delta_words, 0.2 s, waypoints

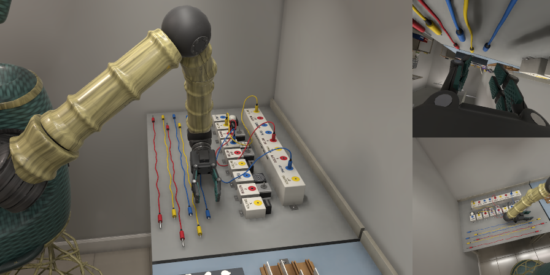R 8 744 927, 12 39 -91, 99 0 13, 50. Base. Camera 810, 0 51 86, 100 -1 0

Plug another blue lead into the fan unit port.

R down 4 near 4 close 30 B500500500
